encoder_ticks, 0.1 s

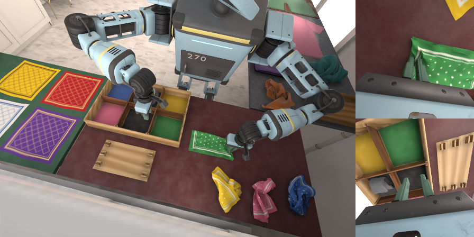R joints 120 49 -101 119 93 -82 -20, 426 -209 169, 0 1 -100, 100 -1 0, 30. L joints 97 50 -100 112 72 -72 -115, 427 233 14, 1 -2 -100, 0 -100 2, 8. Torso joints 447. Base. Camera 785 -43 793, -51 -4 -86, -22 97 9
3417,2607,893,3402,3101,1110,1818,30,3148,2622,906,3321,2870,1226,741,8,447,0,0,2048

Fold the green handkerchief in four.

3418,2606,894,3402,3101,1109,1818,30,3148,2629,906,3322,2870,1227,735,7,447,0,0,2048
